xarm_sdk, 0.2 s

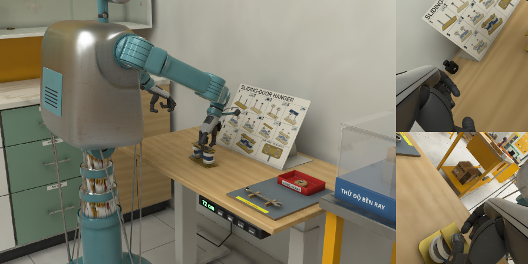R 422 -151 68, -1 0 -100, -96 -27 1, 9, tips 18 30 106, 18 64 108, 6 43 74. L 427 194 142, 0 0 -100, -94 34 0, 27, tips 16 -18 106, 17 -76 107, 6 -44 74. Base. Camera -743 -1645 749, 57 76 -31, 80 -60 0
right.set_servo_cartesian([421.7, -151.2, 68.4, 179.5, 0.3, -74.3])
right.set_gripper_position(76)
right.move_thumb(18.0, 29.9, 105.9)
right.move_index(17.8, 63.7, 107.9)
right.move_middle(6.1, 43.3, 74.1)
left.set_servo_cartesian([427.4, 194.2, 141.7, -179.8, 0.0, -109.9])
left.set_gripper_position(239)
left.move_thumb(16.5, -18.0, 106.2)
left.move_index(16.5, -76.3, 107.5)
left.move_middle(6.4, -43.6, 74.0)
base.move(0.0, 0.0, 0.0)

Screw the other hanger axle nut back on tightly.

right.set_servo_cartesian([421.4, -151.1, 68.4, 179.5, 0.0, -74.4])
right.set_gripper_position(78)
right.move_thumb(17.9, 30.3, 106.0)
right.move_index(17.9, 63.2, 107.0)
right.move_middle(6.0, 43.4, 74.3)
left.set_servo_cartesian([427.4, 194.3, 141.6, -179.8, 0.0, -109.9])
left.move_thumb(16.4, -18.0, 106.0)
left.move_index(16.2, -77.0, 107.6)
left.move_middle(6.4, -43.7, 73.7)
